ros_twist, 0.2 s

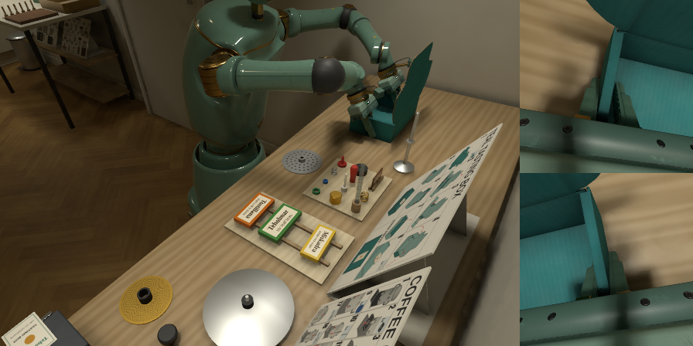R 586 -18 19, 49 -15 -86, -28 -96 0, 9. L 658 190 25, 51 -14 -85, -28 -96 -1, 19. Base. Camera 626 -1055 666, -32 70 -63, 93 37 -6

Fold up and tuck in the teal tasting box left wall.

right_twist: {linear: {x: 0.000, y: 0.000, z: 0.000}, angular: {x: 0.00, y: 0.00, z: 0.00}}
right_gripper: {position: 0.006}
left_twist: {linear: {x: 0.002, y: 0.011, z: -0.001}, angular: {x: -0.02, y: 0.01, z: 0.01}}
left_gripper: {position: 0.011}
cmd_vel: {linear: {x: 0.000, y: 0.000}, angular: {z: 0.00}}
